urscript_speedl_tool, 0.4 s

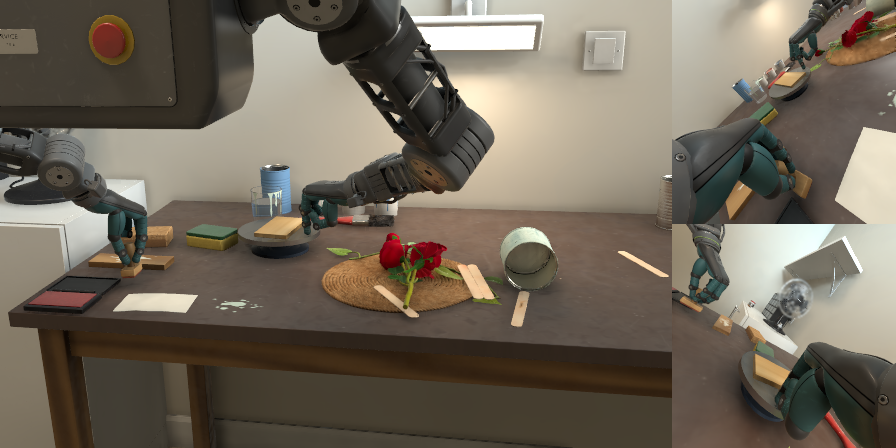R -67 447 1432, -37 89 27, -72 -45 52, 0, tips 21 44 80, 18 43 122, 6 43 75, -10 40 66. L -388 449 1293, 1 100 0, -58 0 -81, 2, tips 16 -35 124, 24 -51 125, 7 -53 126, -10 -40 61. Base. Camera 502, -1 29 96, 100 2 0

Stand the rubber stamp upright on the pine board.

speedl(in_tool([0.000, 0.000, 0.000, 0.00, 0.00, 0.00]), a=5) # right
rq_move(255) # right
set_thumb([0.000, 0.000, 0.000]) # right
set_index([0.000, -0.004, -0.001]) # right
set_middle([0.000, 0.000, 0.000]) # right
set_ring([0.000, 0.000, 0.000]) # right
speedl(in_tool([0.068, -0.165, -0.127, 0.00, 0.00, 0.00]), a=5) # left
rq_move(255) # left
set_thumb([0.000, 0.000, 0.000]) # left
set_index([0.000, 0.000, 0.000]) # left
set_middle([0.000, 0.000, 0.000]) # left
set_ring([0.000, -0.003, -0.008]) # left
set_base([0.000, 0.000, 0.000])
